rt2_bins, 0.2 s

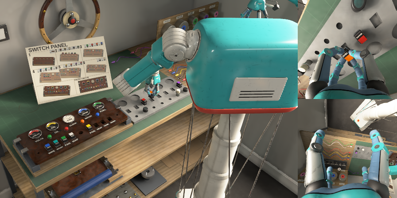R 387 -160 474, 0 0 -100, 0 100 0, 126, tips 0 -73 123, 72 0 123, 0 72 123, -72 0 123. L 381 304 66, 1 0 -100, -57 82 0, 12, tips 0 14 123, 19 0 122, 0 -12 123, -18 0 123. Base. Camera -996 509 1111, 78 -11 -62, -9 -99 6

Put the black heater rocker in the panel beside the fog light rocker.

0 128 128 128 128 128 128 0 128 128 128 128 128 128 128 128 128 128 128 128 115 143 151 128 128 128 255 128 128 128 128 128 128 128 128 128 128 128 128 128 128 128
